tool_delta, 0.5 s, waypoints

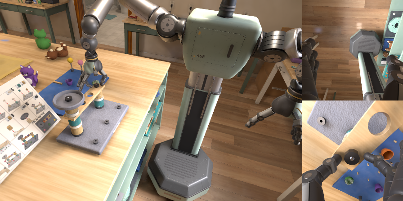R -261 585 839, 2 100 1, -89 2 -45, 41, tips 0 -30 145, 23 88 140, 0 28 146, -23 88 140. L 454 461 439, 0 100 0, -94 0 33, 126, tips 0 76 145, 23 -74 147, 0 -74 147, -23 -74 147. Base. Camera 1611, 4 63 78, 100 -7 0

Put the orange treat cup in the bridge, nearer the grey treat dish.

R500500500500500500514t500493500i500511492m500507501r500514489 L500500500 B500500500
